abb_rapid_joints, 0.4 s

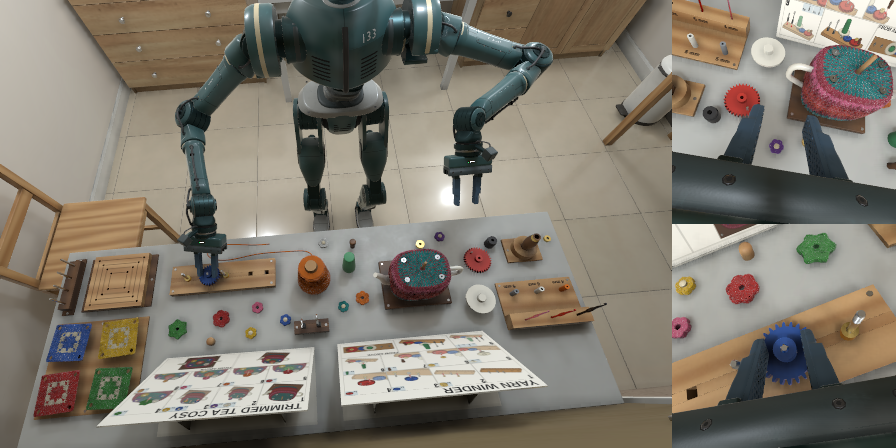R joints 16 53 -24 86 32 -44 -148, 565 -456 60, 71 -13 -70, -17 -98 1, 34. L joints 53 73 -58 129 -139 68 60, 485 294 231, 71 1 -71, 1 -100 -1, 40. Torso joints 448. Base. Camera 927 -77 1052, -44 2 -90, 8 100 -2
T_ROB_R: MoveAbsJ [16.5,52.7,-23.8,86.4,32.0,-43.6,-148.3], vmax, fine, tool0;
T_ROB_R: g_MoveTo 33.7;
T_ROB_L: MoveAbsJ [52.6,72.8,-58.3,129.2,-139.0,67.8,60.2], vmax, fine, tool0;
T_ROB_L: g_MoveTo 39.8;
Set_torso [447.6];
Set_base [0.0,0.0,0.0];

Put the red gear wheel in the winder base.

T_ROB_R: MoveAbsJ [15.1,54.8,-22.7,90.9,32.2,-46.1,-146.1], vmax, fine, tool0;
T_ROB_L: MoveAbsJ [52.5,72.8,-58.3,129.3,-139.1,67.7,60.2], vmax, fine, tool0;
Set_base [-0.1,0.0,0.0];
